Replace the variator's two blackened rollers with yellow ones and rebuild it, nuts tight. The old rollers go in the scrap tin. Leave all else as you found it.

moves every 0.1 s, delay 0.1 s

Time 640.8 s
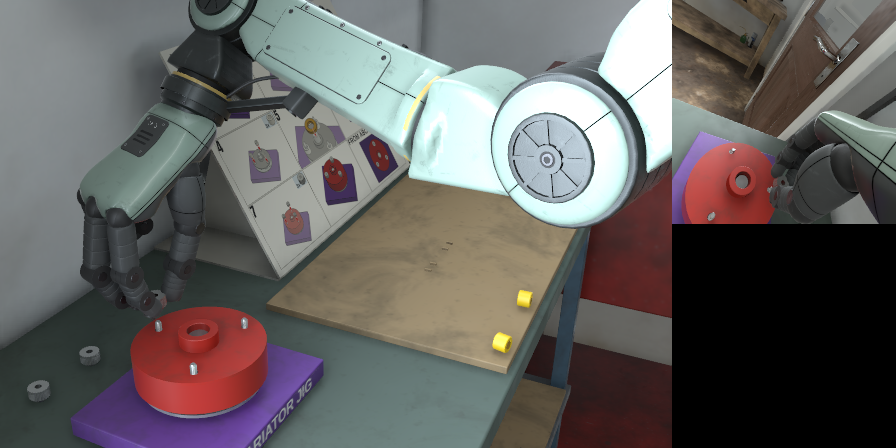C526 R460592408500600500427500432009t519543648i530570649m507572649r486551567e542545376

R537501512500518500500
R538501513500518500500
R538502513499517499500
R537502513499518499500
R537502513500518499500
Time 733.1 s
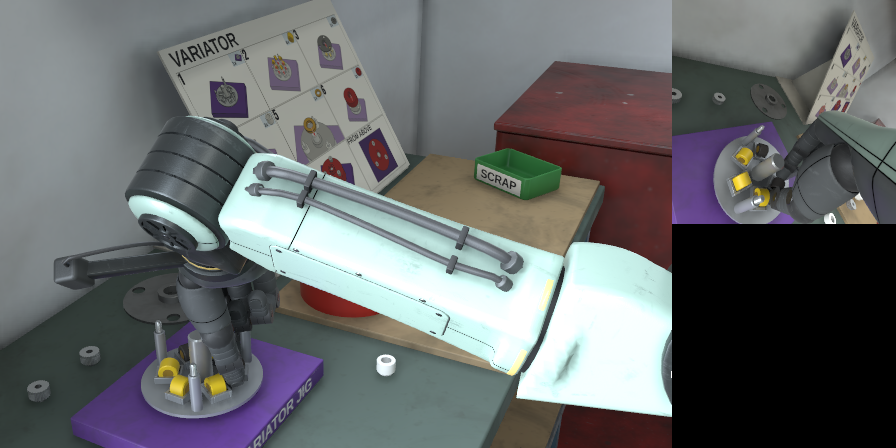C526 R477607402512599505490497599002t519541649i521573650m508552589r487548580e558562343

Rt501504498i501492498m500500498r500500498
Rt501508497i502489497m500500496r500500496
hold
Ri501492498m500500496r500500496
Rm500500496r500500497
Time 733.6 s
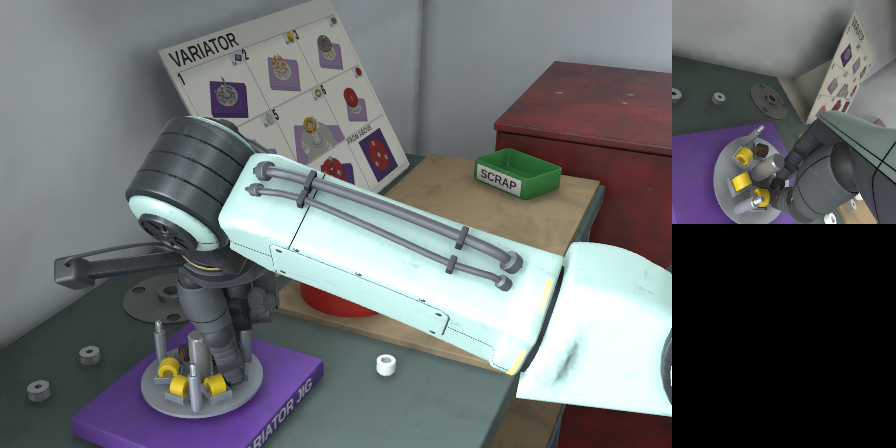C526 R477607403512599504490497599001t519542648i522570650m508553586r487548576e558562343

Rm500500496r500500497
Rm500500496r500501497
R500500500
R499494499m500500496r500501497
R498486499
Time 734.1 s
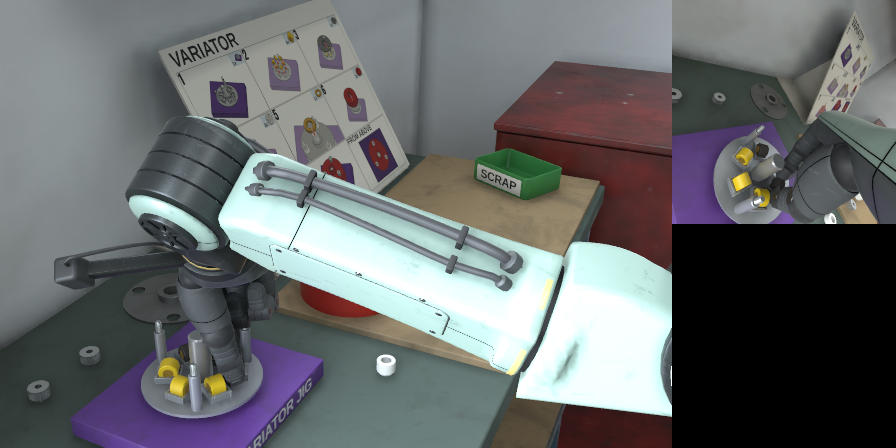C526 R477607403512599504490497599001t519542648i521571650m508553581r487549572e558562343

R497478499t501505499i501494498m500500497r500501497
R497473499t501503499i501497499m500500499r500501499
R497471499m500500501r500501501
R500473501t501504499m500500503r500500503
R509480513501501500500
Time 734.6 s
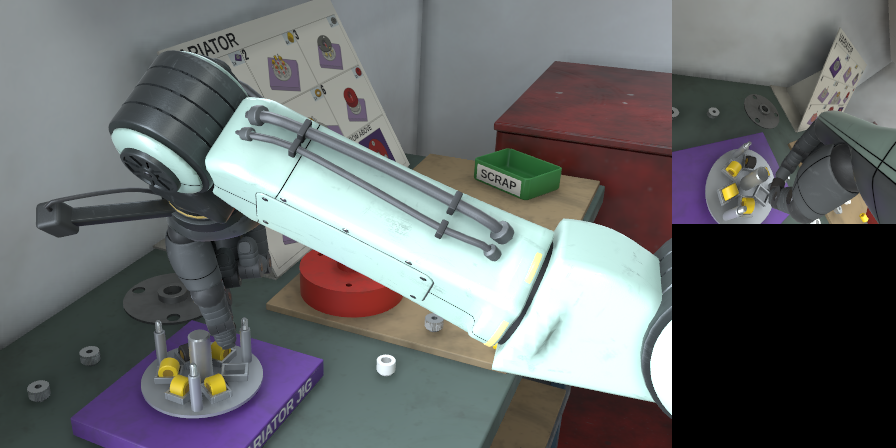C526 R475595402511599504490497599001t519542648i522571650m508553578r487551569e555561344

R520489526501502501500m500500502
R528497536501502502500
R531501541502502502500i500496499m500500501
R532503542503503502500t501505499i500495499
R532503542503503502500t501506498i500494498m500500499r500500499
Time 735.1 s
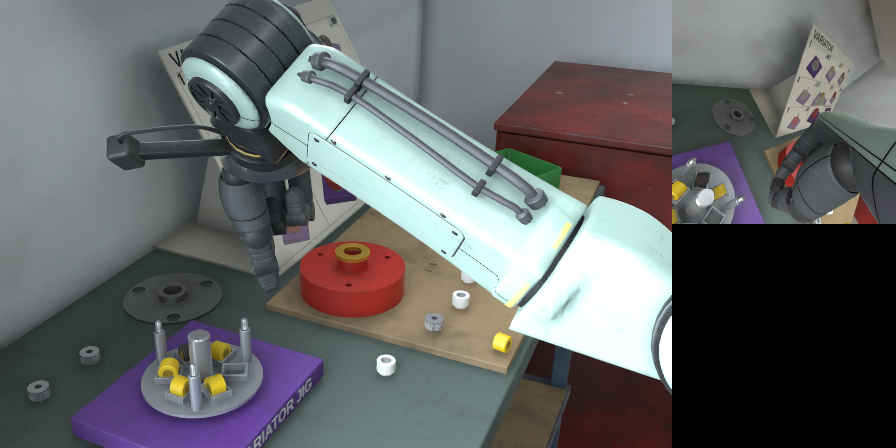C526 R486590417509599506493495600001t520542648i522571650m508553581r487550572e560562347

R532504542503503502500t501507498i501493498m500500498r500500498
R532504542503502502500i501492497m500500497r500501497
R532503542503502502500t501508498m500500497
R532503542503503501500m500501497r500501498
R532504542503503501500
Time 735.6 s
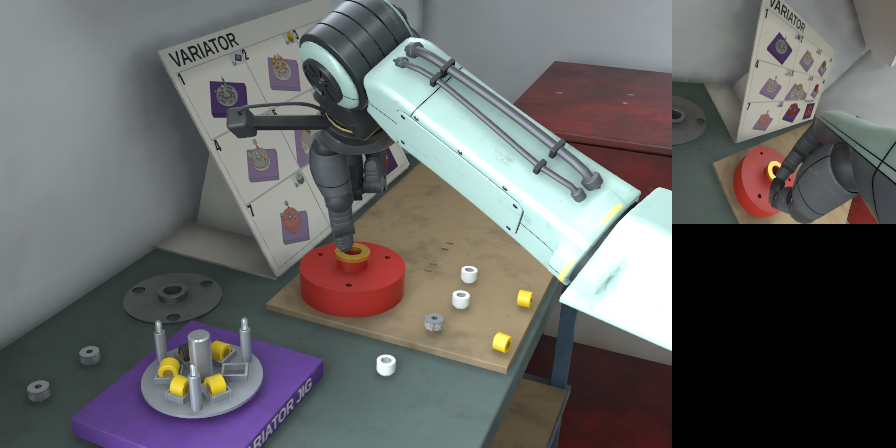C526 R504591440506599509498491600001t520542648i521570650m508553578r487551569e568563351

R532504542503502502500
R532503542503502502500
R532503542504503502500
R532503542504503502500
R532503541503502501500
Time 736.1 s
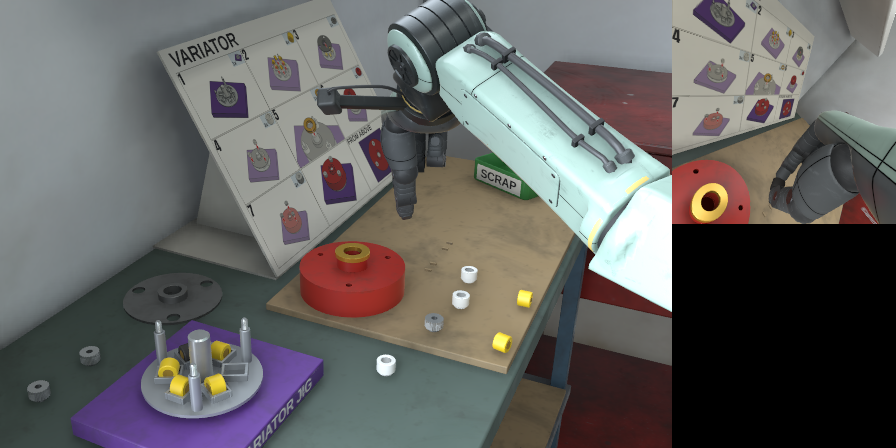C526 R522593464503599514503486599001t519542648i521570650m508554576r487552568e571563358

R532503542503502501500
R531503543503502502500
R532504542503503502500
R532503542504503501500
R531503542504502501500
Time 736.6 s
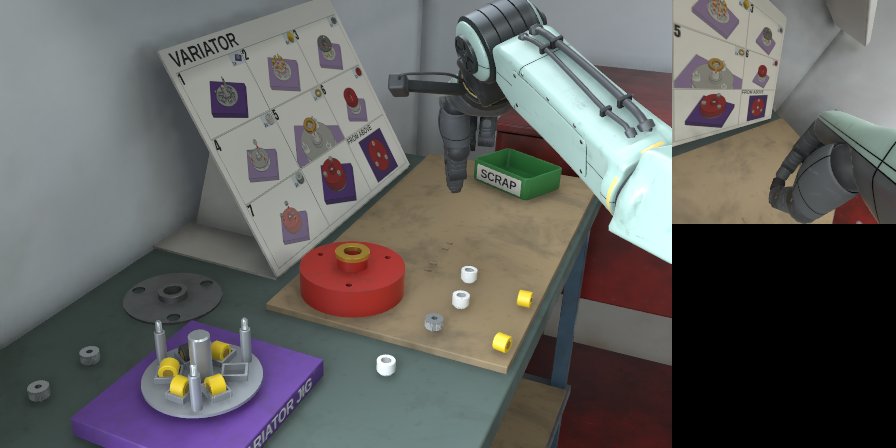C526 R540595487500598517508483598001t519542648i521570650m508554576r487552568e574559369

R531503542503502502500
R531503542503502502500
R532503542504502501500
R531503541504502501500
R530502540503503502500
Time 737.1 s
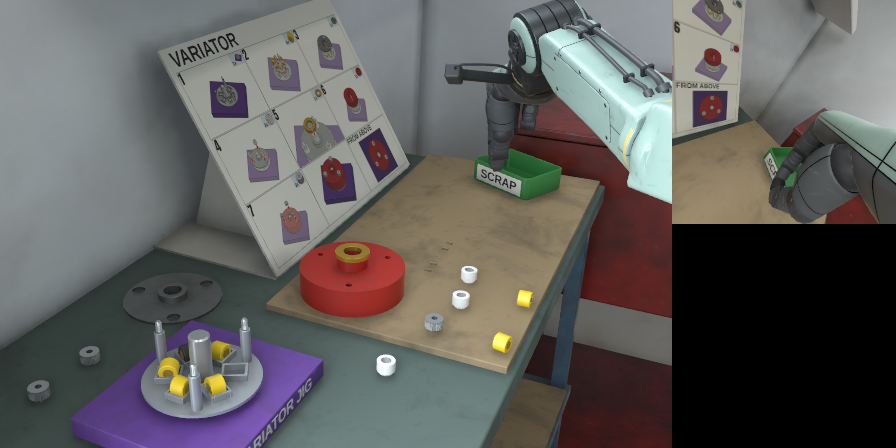C526 R558597511499597522512478597001t519542648i521570650m508554576r487552568e578553384

R527503536503502501500
R522504530503502501500
R516505522
R510505514502501500500
R504504507
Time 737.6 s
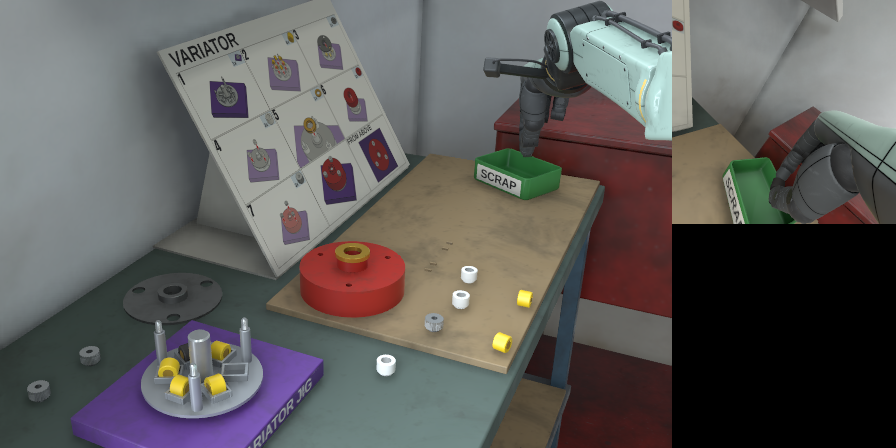C526 R571600529497597526516475595001t519542648i521570650m508554576r487552568e582542399

hold
Rt501506499i500495499
Rt501504499i500498499m500499501r500499501
R499501500m500499503r500499503
R499507500t501503499m500499504
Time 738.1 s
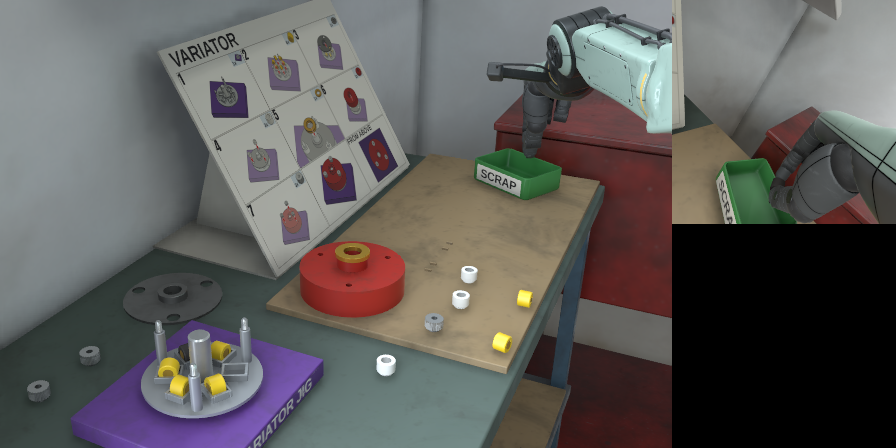C526 R573601531498596527516474595001t519542649i521571650m508554576r487551568e582541401

R499513499i501496499r500499503
R499518499
R500519500
R500516499
R500511499i500497499m500500501
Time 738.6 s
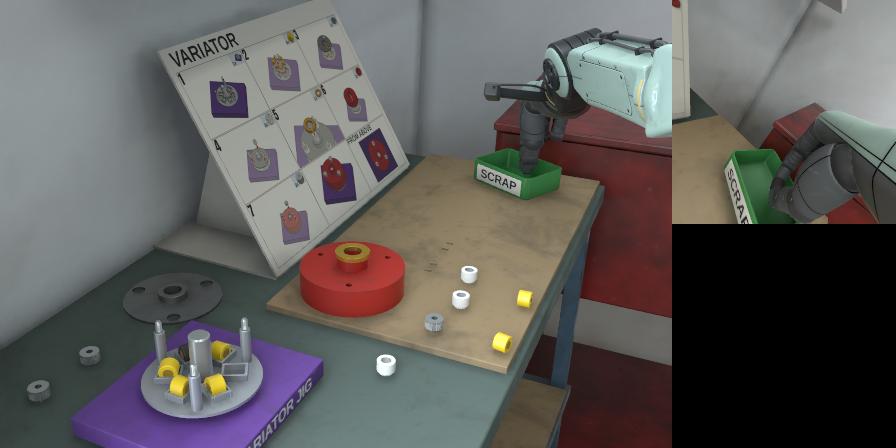C526 R572608531498596527516474595001t520542648i522571650m508553580r487550572e582539403

R500506500t500501500i500499500
Rt500499500i500501500m500500499
R500500499m500500499
Rt500499500i500501500
Rt500499500i500501500
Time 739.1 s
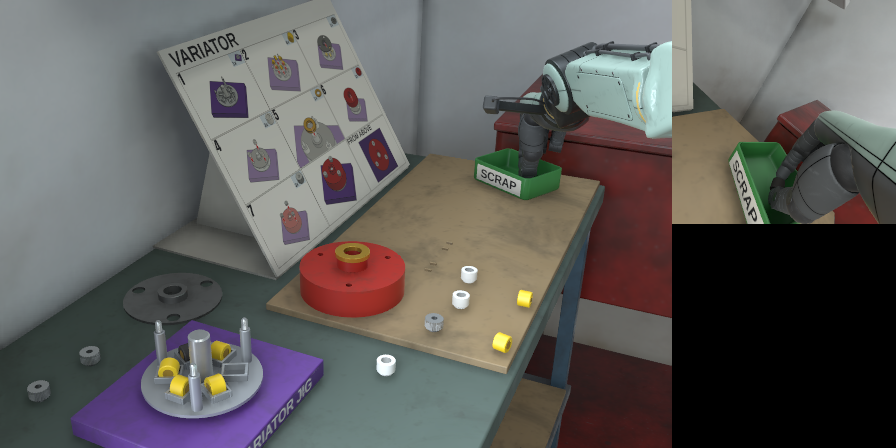C526 R572611530498596527516473595003t520541649i522572650m508553580r487550572e582538404

Rt500497500i499503500
hold
Rt500497500m500500503r500499503
Rm500499506r500499505
Rm500500506r500499506
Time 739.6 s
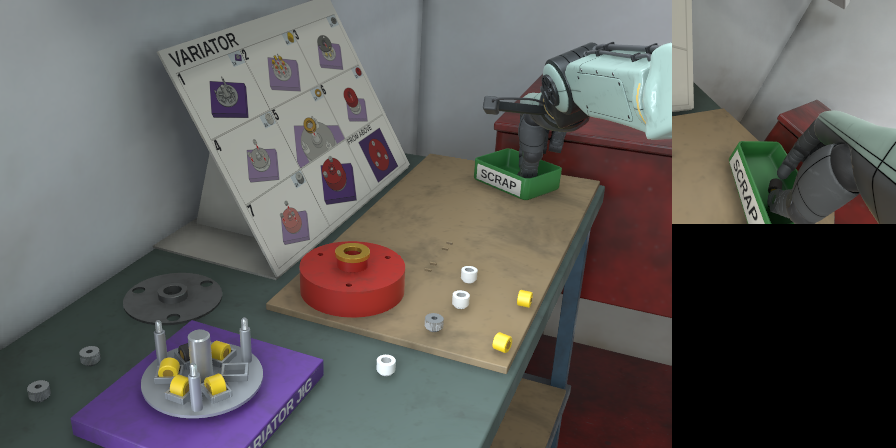C526 R572611530498596527516473595007t519538649i521575650m508553581r487550572e582538404

Rt500499500m500500506r500500505
Rm500500503r500500503
Rm499500503
hold
R500498500i500501500
R500492500
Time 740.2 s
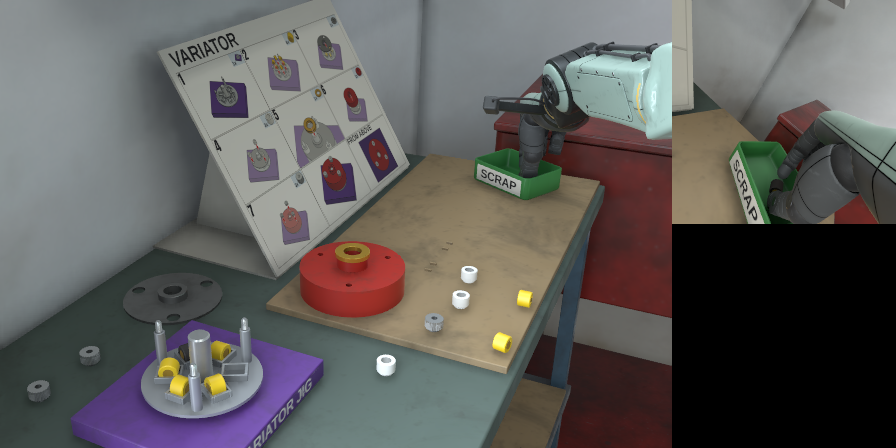C526 R572611530498596527516473595009t519536649i521576650m508552589r487549579e582538404

R500485500
R500477500
R499474498500499500500
R497480486499495500500
R495489474498490500500
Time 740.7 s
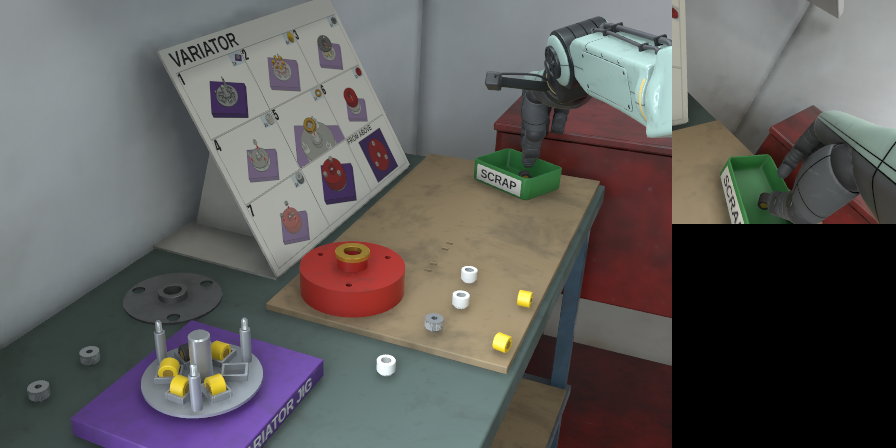C526 R572602530497596527516473595009t519536649i521577650m507552589r487549579e582541401

R493493464497486500500
R492493459496485500500
R491494455496484499500
R490495454496483499500
R490495453496483499500
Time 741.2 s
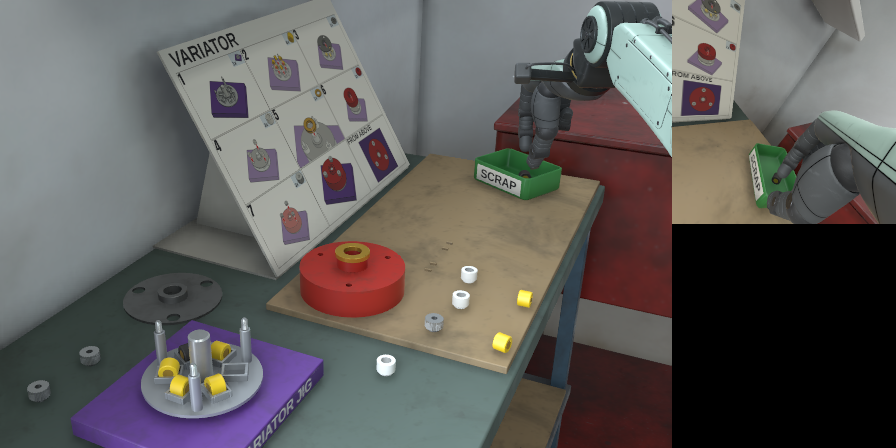C526 R568597510493597521492478597009t519536649i521577650m507553589r487549579e586554383

R490495453496483499500
R490495452496483498500
R490494452495483498500
R490494453495483498500
R490495453496483498500
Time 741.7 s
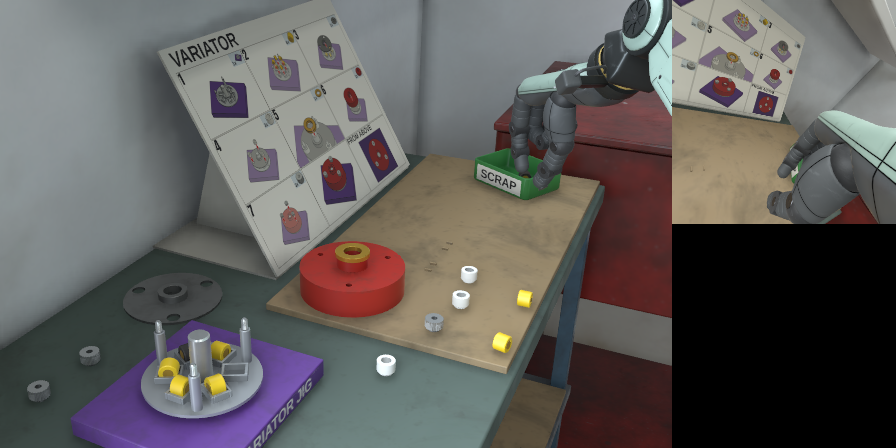C526 R562593483491599513461484591009t519536649i521577650m507553589r487549579e588561367

R490495453496483498500
R490495453496483498500
R490497455496483497500
R490501458496483497500
R492509465497483497500
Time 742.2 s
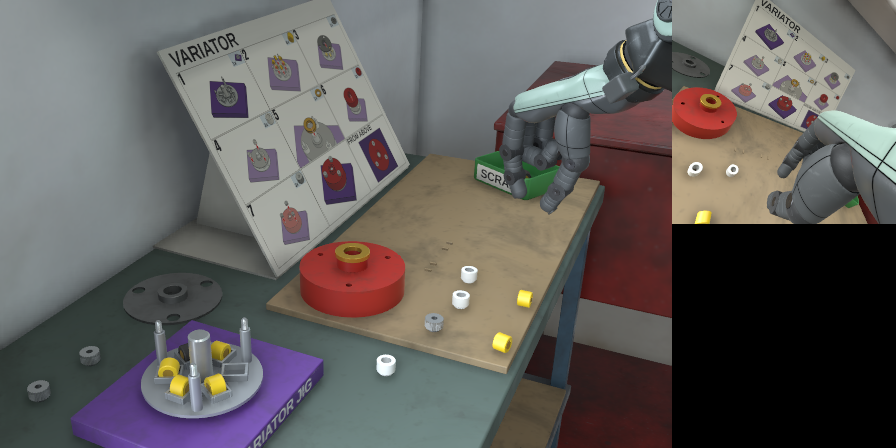C526 R557590457493600506434491574009t519536649i521577650m507553589r487549579e588565354

R494518473497483497500
R495526482497484497500
R497530490498485497500
R498528496499488498500
R499522499499492499500
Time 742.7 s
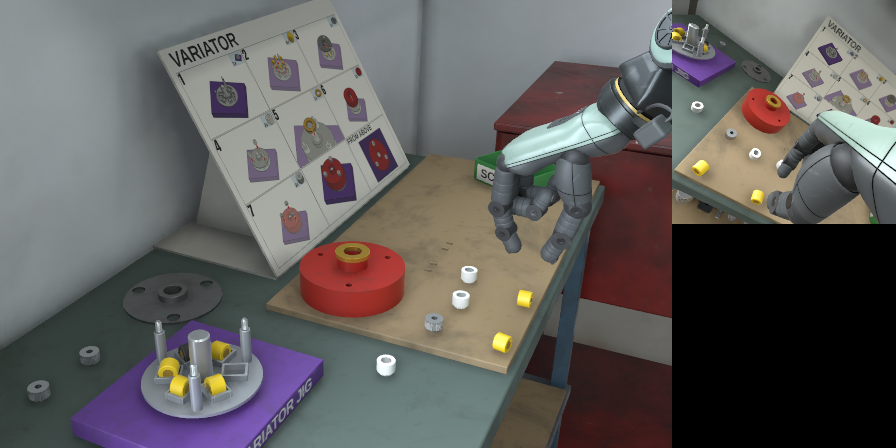C526 R554601444499600501414499550009t519536649i521577650m507553589r487549579e588566349

R500513500499496499500
hold
R500500500
hold
hold
R500502500
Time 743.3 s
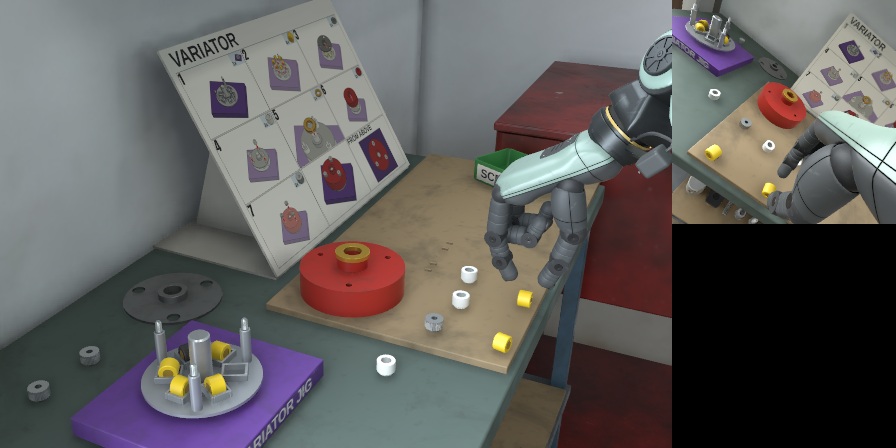C526 R553607443500600500410500544009t519536649i521577650m507553589r487549579e588566351

R499506500
R499509499
R499510499
R500510500
R500508500
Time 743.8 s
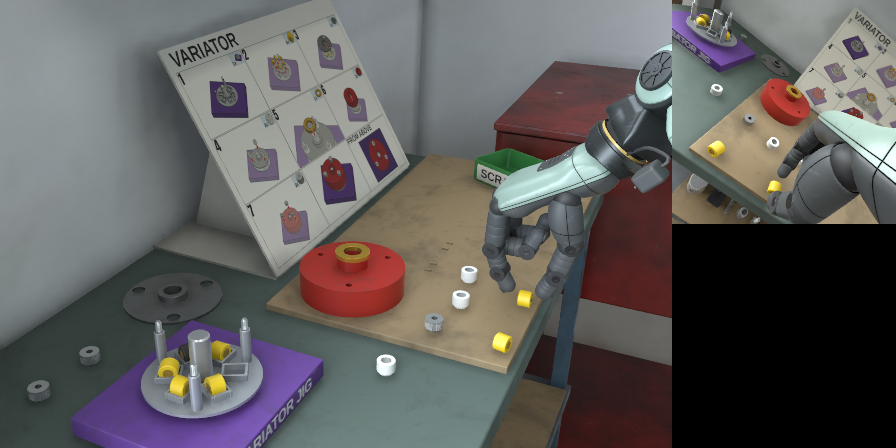C526 R553611443500600500410500544009t519536649i521577650m507553589r487549579e588566350

R500506500
hold
R500500500
Rt500502500i500498500
Rt500505500i500495500
hold
